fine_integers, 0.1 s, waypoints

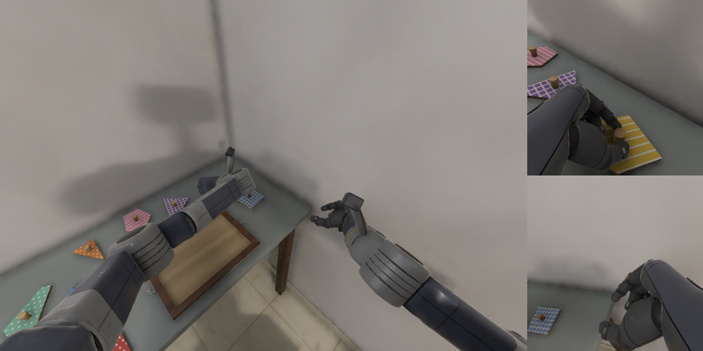R 458 -142 932, 54 56 -63, 71 -70 -1, 17, tips 15 24 124, 15 69 125, 6 43 74, -10 40 66, -22 39 60. L 721 197 784, 69 9 -72, 13 -99 0, 7, tips 15 -30 124, 16 -61 126, 6 -44 74, -10 -40 66, -22 -39 60. Base. Head 0 41. Camera 118 -1 1359, 75 0 -66, 0 -100 0
45769,-14221,93227,-23670,-9887,-11266,1704,1541,2435,12447,1485,6948,12543,623,4331,7394,-979,4019,6616,-2156,3914,5992,72062,19743,78388,-28616,-1823,-11538,711,1526,-3030,12440,1585,-6124,12584,633,-4357,7414,-978,-4014,6583,-2153,-3910,6008,0,0,0,-2,7210

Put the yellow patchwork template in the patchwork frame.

45769,-14204,93227,-23559,-10006,-11276,1660,1526,2448,12447,1507,6848,12503,609,4359,7346,-993,3993,6594,-2137,3914,5999,72063,19726,78399,-28651,-1696,-11631,0,1525,-3431,12440,1630,-5523,12583,592,-4328,7445,-1007,-3983,6634,-2079,-3904,5945,41,0,-12,-17,7199
